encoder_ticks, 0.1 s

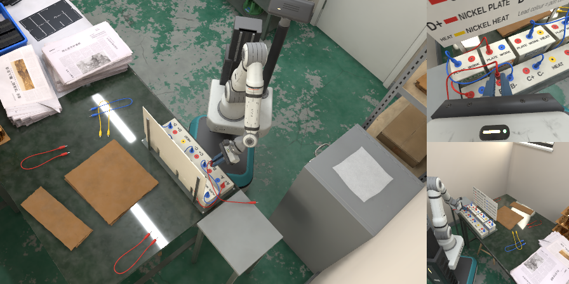R joints -12 8 138 -71 47 133, 453 -76 135, 31 -64 -70, -90 -44 0, 11. Torso joints 369. Base. Camera 1343 -179 1888, -50 4 -87, -9 99 10
1915,2143,3620,1245,2583,3557,11,369,0,0,2048

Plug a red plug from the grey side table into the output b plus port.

1919,2187,3637,1196,2566,3633,0,369,0,0,2048
